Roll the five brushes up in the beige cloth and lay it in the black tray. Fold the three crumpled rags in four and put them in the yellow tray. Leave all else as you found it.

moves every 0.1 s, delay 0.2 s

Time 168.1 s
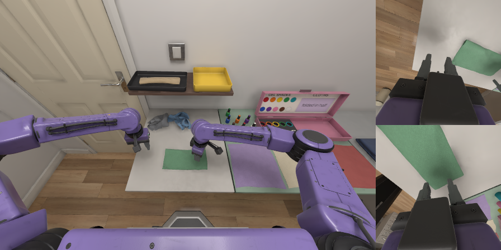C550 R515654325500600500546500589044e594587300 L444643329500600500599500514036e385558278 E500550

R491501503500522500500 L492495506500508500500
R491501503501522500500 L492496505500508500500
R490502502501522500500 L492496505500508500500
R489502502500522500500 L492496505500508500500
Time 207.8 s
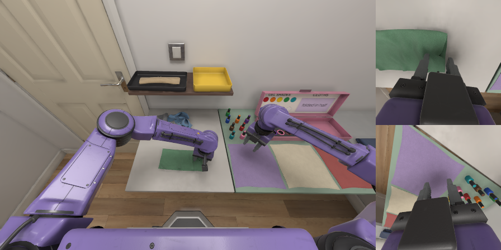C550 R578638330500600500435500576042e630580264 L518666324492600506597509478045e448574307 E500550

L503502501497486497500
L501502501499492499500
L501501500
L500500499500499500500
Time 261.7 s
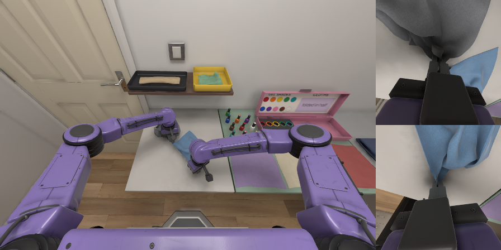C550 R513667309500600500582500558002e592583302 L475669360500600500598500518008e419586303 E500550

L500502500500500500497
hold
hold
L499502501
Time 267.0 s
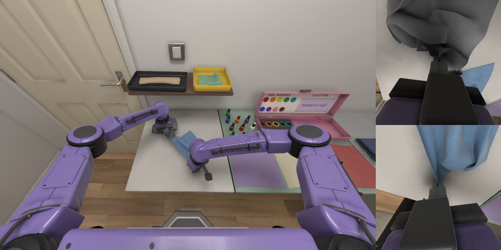C550 R513667310499600501582500558002e592583302 L466668369502600499598499518003e421588303 E500550

hold
hold
hold
hold
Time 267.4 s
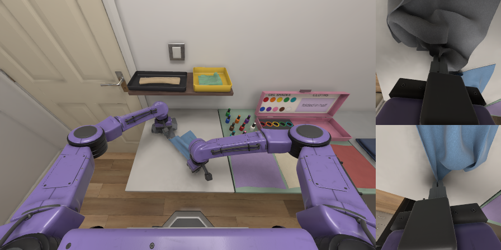C550 R512667310498600501582500558002e592583302 L465668370502600498598498518003e421588303 E500550

L495499504
L496499502
L499499499
L501499497
L504499495e496500499
L505499494e496501499
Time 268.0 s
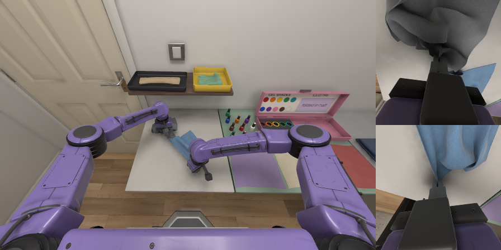C550 R513667310499600501582501558002e592583302 L466668369501600499598499518003e421588303 E500550

L506499493
L507499492
L508499492
L509499491
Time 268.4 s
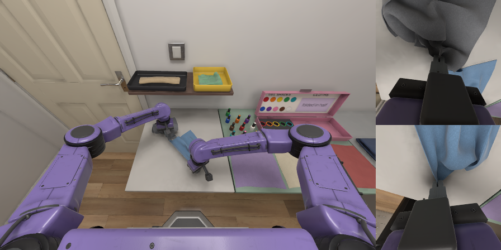C550 R513667309499600500582500558002e592583302 L468668367501600500598500518003e420587303 E500550

L509499491
L509500491
L508500492
L507500494
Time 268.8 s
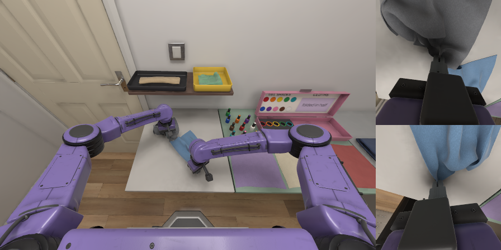C550 R513667309500600499582500558002e592583302 L471667364500600500598500518003e419586303 E500550

hold
L502500498
hold
hold
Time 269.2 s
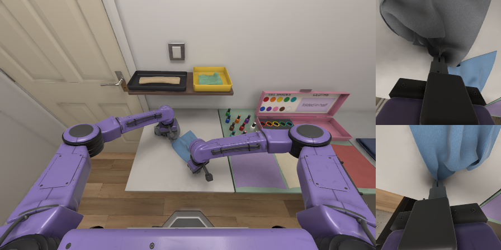C550 R513667309500600499582500558002e592583302 L473668362500600500598500518003e419586303 E500550

hold
L500500500500500500528
hold
hold
hold
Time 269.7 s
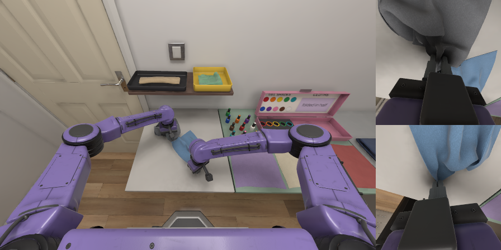C550 R513667309500600499582500558002e592583302 L473668362500600500598500518030e419586303 E500550

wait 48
L499496501500500500505
L498492502500500500510
L497488503
L497489503
L497492502
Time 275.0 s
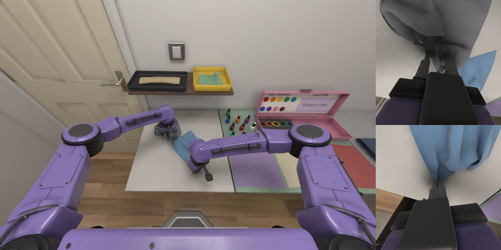C550 R513667309500600499582500558002e592583302 L473667362500600500598500518041e419585303 E500550

hold
hold
hold
L499495499
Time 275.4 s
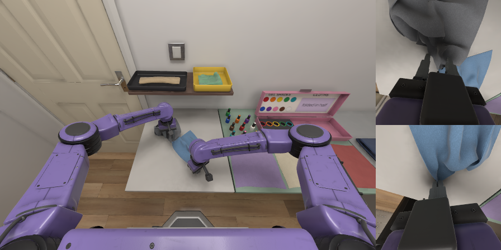C550 R513667309500600499582500558002e592583302 L472664363500600500598500518041e418584303 E500550

L499489497e494498498
L497482493500501500500
L494477488500503500500
L486474482500509500500
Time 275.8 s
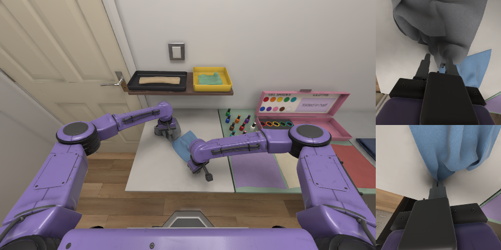C550 R513667309500600499582500558002e592583302 L472662362500600500598500518041e417583303 E500550

L479473476500514500497
L471475470499517500500
L465477467499517500500e457490476
L461481465499516500500e454492471
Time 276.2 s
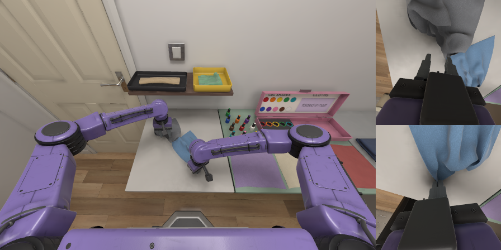C550 R513667309500600499582501558002e592583302 L467653356500600501600500507038e409579300 E500550

L459484464499515500500e456495467
L458487464499514500500e459496464
L459488465499513501500e462498463
L465491470499510501500
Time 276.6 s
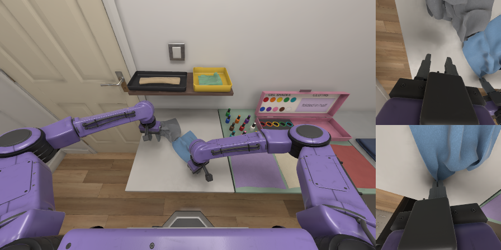C550 R513667309500600499582500558002e592583302 L454647344501600501599499488038e394576290 E500550

L472494476499508501500
L484497486
L492499493
hold
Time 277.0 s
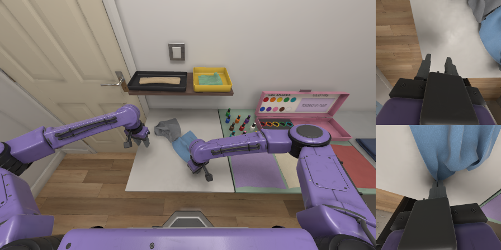C550 R513667309500600499582500558002e592583302 L442644334500600501597500476038e382575279 E500550

L500500500499500500500
hold
hold
L500500504500496500500
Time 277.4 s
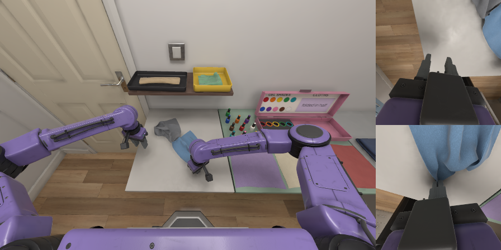C550 R513667309500600499582500558002e592583302 L441643333500600500597500475038e381575276 E500550

L500501510500492500500
L500504519500486501500
L499508526500481502500
L499512530500478502500
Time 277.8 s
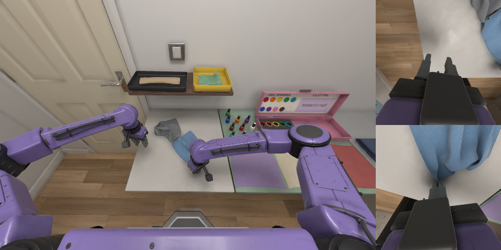C550 R513667309500600499582500558002e592583302 L441644336500600500598500481038e381574278 E500550

L500515532500477502500
L500517533500477501500e520507521
L500520534500477501500e523510521
L502524536501477501500e526513523
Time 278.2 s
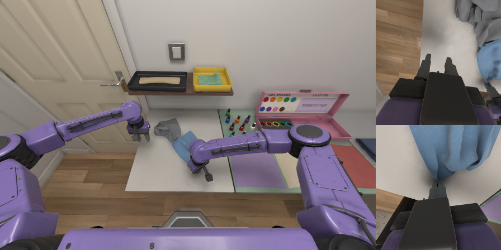C550 R513667309500600499582500558002e592583302 L441648346498600499600502506038e387574284 E500550

L504528536501478502500e529513522
Re502503499 L505529531501481502500
L505525525501485501500
L504517514501491500500
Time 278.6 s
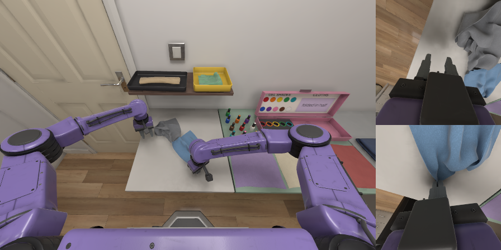C550 R513667309500600499582500558002e592584302 L441656358497600497594504533038e396578292 E500550

hold
hold
L500500500
hold
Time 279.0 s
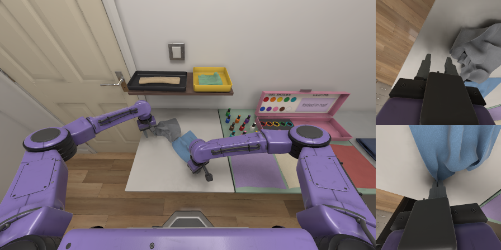C550 R513667309500600499582500558002e592584301 L443661363497600498590504543038e402582296 E500550

L500501501
L501505502
L501511503500500501500
L502517505
L502520506
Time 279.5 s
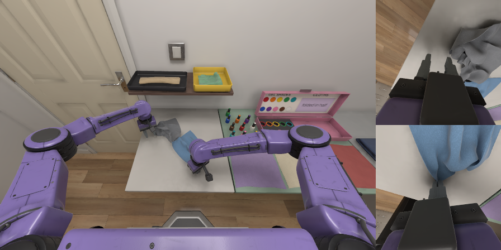C550 R513667309500600499582500558002e592584301 L443662363497600498590504543038e402582296 E500550

L501518505501499500500
L501513503
L500508501
L500505500
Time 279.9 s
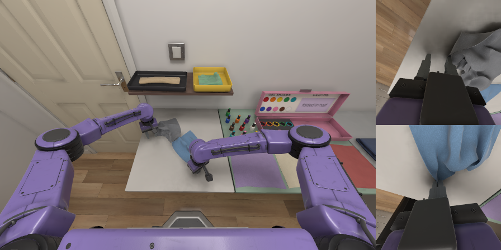C550 R513667309500600499582500558002e592584301 L443668365496600498590505543038e406585298 E500550

hold
L500502500
hold
hold
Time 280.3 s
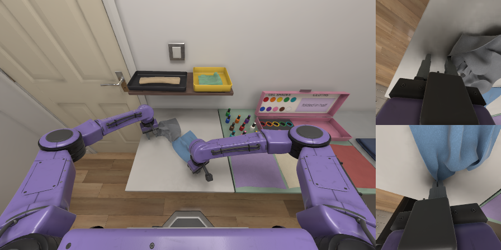C550 R513667309500600499582500558002e592584302 L443670366496600499590504543037e406586298 E500550

R503500499 L497502498
R506500497 L493502496
R510501494 L488502492
R513501492 L484502489
R514501491 L483502486
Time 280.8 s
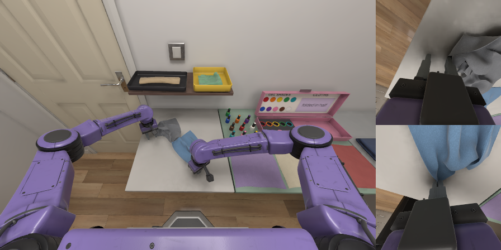C550 R515667308500600499582500558002e593584301 L442670365496600499590504543038e405586298 E500550

R515501491 L484502484
R515501491 L486502482
R516501492 L487501481e482500487
R515501492 L488501481
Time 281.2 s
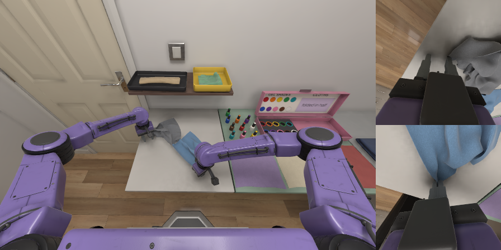C550 R520667305500600500582501558002e597583299 L437670360496600499590504543038e400584294 E500550

R514501492e514501491 L489502480
R513501493e513503491 L491502480
R513501493 L492501479
R512500494 L493501478
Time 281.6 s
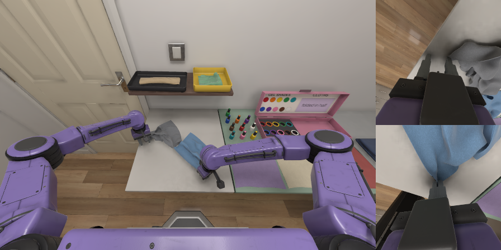C550 R525668303500600500582501558002e602583296 L433670354496600499590504544038e394584290 E500550

R511500494 L494502479
R509500495 L496502481
R507501496 L498501485
R504500498 L499501490
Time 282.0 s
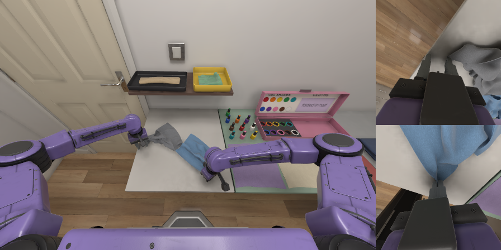C550 R529668300500600499582501558002e607583293 L431670347496600499590504544038e388583285 E500550

hold
hold
hold
R504501500 L500496499
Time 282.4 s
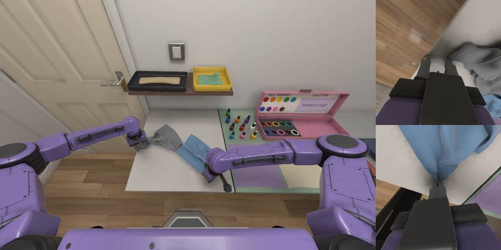C550 R530668300500600499582500558002e608583292 L431670344496600499590504544038e386582283 E500550

R509501500 L500491500499501500500
R514502499 L500487500499506500500
R516502499 L502486501500512499500
R515502499 L504488502500517499500
R512501499 L506491503500520498500e500500500
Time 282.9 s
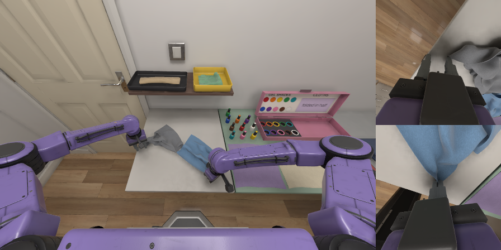C550 R533668300500600499582500558002e610582290 L431668344496600498591504542038e386581283 E500550

R509501499 L508493504500522498500e502503502
R507501500 L510496504500522498500e503504503
L510498504500519498500e504503504
L509499504500515499500e504502504
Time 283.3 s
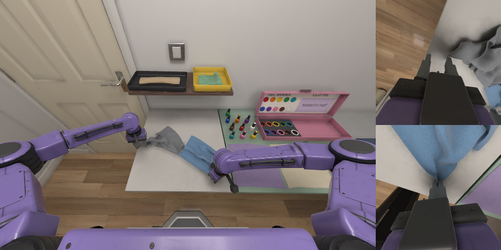C550 R537668299500600500582500558002e614582287 L433664345498600499598502521038e386580283 E500550

L506499503
R501501500
hold
hold
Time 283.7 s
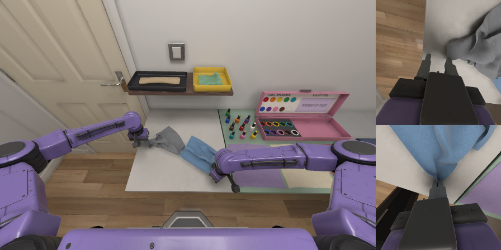C550 R538669299500600500582500558002e615582286 L436664346499600499600501501038e387581284 E500550

hold
L503499496500502499497
L506498493500505499500
R500501500 L511497490500509499500
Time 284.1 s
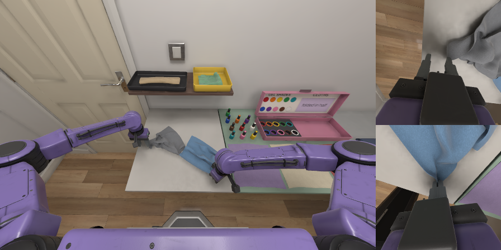C550 R538669299500600500582500558002e615582286 L436663346499600499600501500036e387581284 E500550

R500502499500500500523 L515499491500512499500
R500503500 L517504496500510500500
R500503500500500500525 L516510501500506500500
R500501500 L510514504
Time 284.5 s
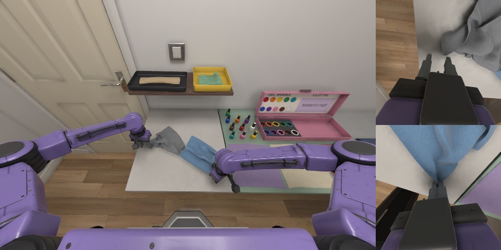C550 R538669299500600499582500558019e615582286 L440663344500600500599500490035e387581284 E500550

R500498500500500500504 L505514504
R500494499 L500512502
R500490499 L500510501
R500488498e503497497 L500508501
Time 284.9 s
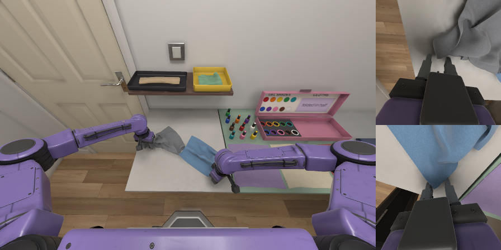C550 R538669299500600499582501558033e615582286 L443667344500600499599500487035e390582286 E500550

R500488498500500500503 L500507501e501506500
R500490498
R500492499 L500503500
hold
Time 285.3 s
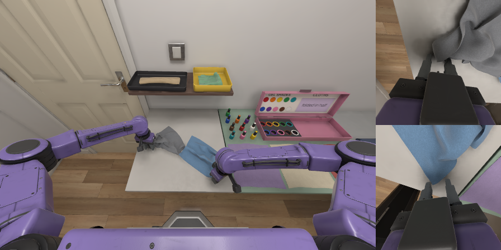C550 R538665299500600500582500558036e616581285 L443670345500600499599500487035e391584287 E500550

hold
hold
hold
L500500500500500500495
hold
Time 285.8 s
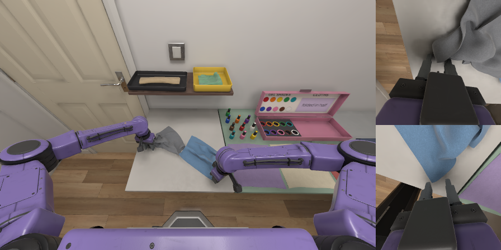C550 R538664299500600500582500558036e616580285 L443670345500600500599500487035e391585287 E500550

hold
hold
L500500500500500500495
hold
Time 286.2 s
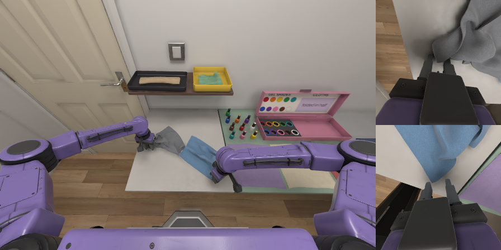C550 R538664299500600500582500558036e616580285 L443670345500600500599500487030e391585287 E500550

hold
hold
L500500500500500500495
hold
L500500500500500500495
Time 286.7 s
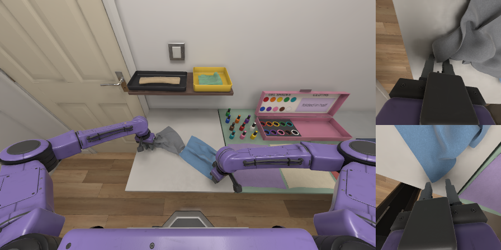C550 R538664299500600500582500558036e616580285 L443670345500600500599500487025e391585287 E500550

hold
hold
hold
L500500500500500500495
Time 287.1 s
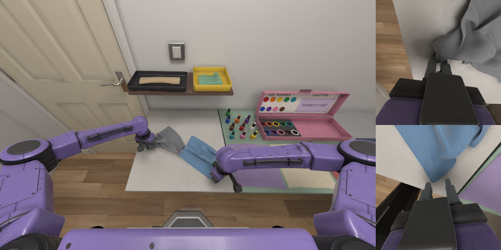C550 R538664299500600500582500558036e616580285 L443670345500600500599500487015e391585287 E500550

hold
hold
hold
L500500500500500500495
hold
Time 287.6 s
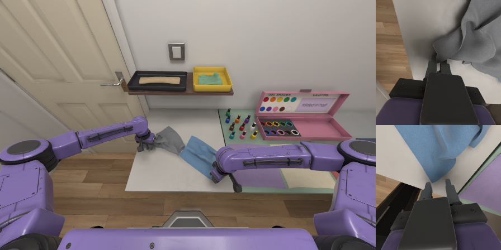C550 R538664299500600500582500558036e616580285 L443670345500600500599500487013e391585287 E500550

hold
hold
L500500500500500500496
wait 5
R500496500500498500500 L500499500
R500492501500496500500 L500498499
R499487504500494500500 L500495498
R499484506501493500500 L500493497
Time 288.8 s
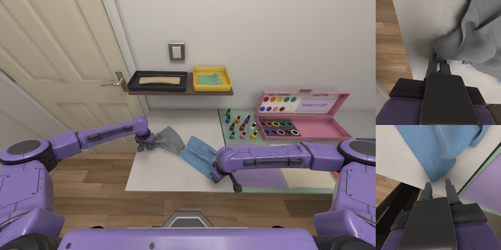C550 R538663299500600500581500558036e616580285 L443670345500600500599500487012e391585287 E500550

R498482508501491500500 L500490497
R497481509500489500500 L501489495
R496479512500485499500 L504485488
R495479515500482499500e495492505 L507482480
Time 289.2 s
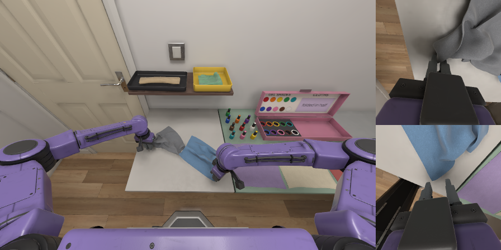C550 R538658300500600500576500565036e616577285 L443668344500600500599500487012e390583287 E500550

R494479517500480500500e494494506 L510480473e488491489
R494481517500481500500e495495505 L513480469e489494489
R493483517500481500500 L515482467
R493486517500482500500 L517485465
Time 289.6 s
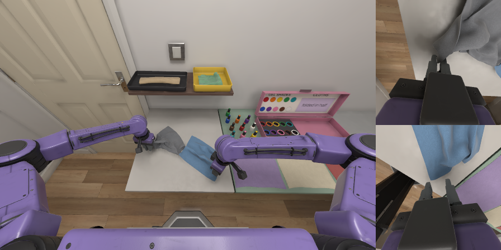C550 R536651306500600500560500580036e615574287 L446662337500600500599500487012e386580283 E500550

R492489518500482500500 L517490464
R491492519500483500500 L518493463499499500500
R491494518500483500500 L518496462499498499500
R491495518500484500500 L519497463e497500497
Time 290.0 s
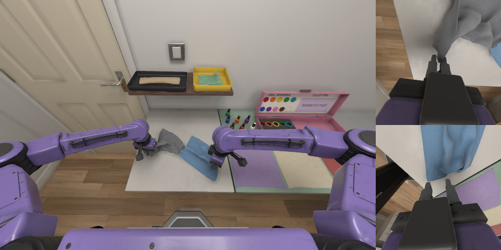C550 R534646311500600500543500590036e612572289 L451657327500600500599500487012e384578281 E500550

R490496517500484500500 L520498463499498500500e499502500
R490496517500485500500 L521498463500498500500
R489497516500485500500e489505509 L521498463500498500500
R490498515500486500500 L520499464500498500500
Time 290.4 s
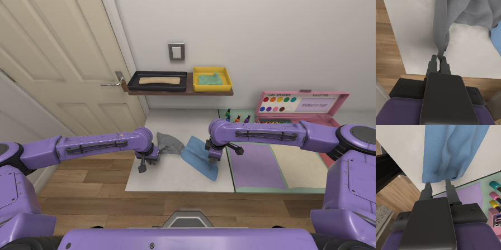C550 R531644317500600500524500597036e609572292 L457656314501600500599499489011e384578280 E500550

R491499512501488500500 L517499470
R493500509501491500500 L514500477
R496499506501494500500 L508500487
L504500494
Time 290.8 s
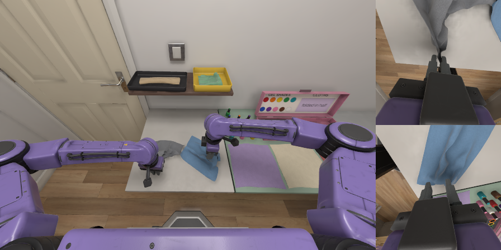C550 R527644323500600500506500600036e604574296 L465656301500600500600500491011e386578283 E500550

hold
hold
hold
hold
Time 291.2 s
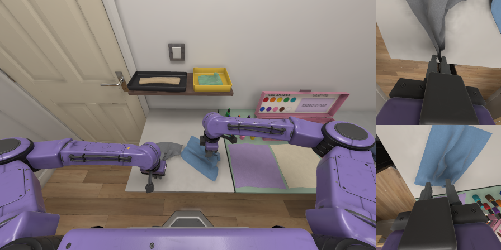C550 R526644324500600501502499600036e603574296 L466656299500600500600500491011e387578284 E500550

L500500500500499500500
L498499499500500500500
L492498498500503500500
L484496498500506500500
L474493497500510500500e478499473
L467491497500513500500e473500464
L463491497500516500500
